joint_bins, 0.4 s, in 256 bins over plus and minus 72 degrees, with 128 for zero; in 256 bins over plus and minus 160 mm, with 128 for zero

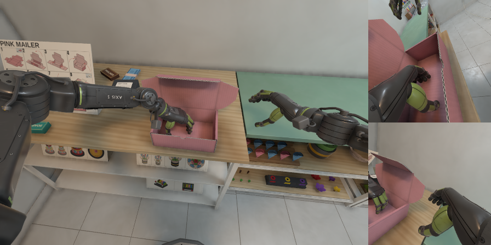R joints 86 65 -106 107 14 -8 96, 548 -187 156, 31 53 -79, 86 21 47, 73, tips 15 3 125, 21 91 125, 4 91 125, -13 92 122, -28 93 108. L joints 89 30 -119 79 -59 29 139, 534 83 17, 0 1 -100, -36 93 1, 65, tips 15 -10 125, 20 -91 125, 4 -89 124, -13 -92 121, -27 -93 108. Torso joints 426. Base. Head 7 48. Camera 98 7 573, 66 8 -74, 12 -99 0

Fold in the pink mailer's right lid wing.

150 109 103 117 163 119 133 193 128 128 128 128 128 128 128 128 128 128 128 128 128 128 128 128 128 128 128 128 128 128 185 127 132 128 128 126 128 128 126 129 128 128 128 128 128 128 128 128 128 128 128 128
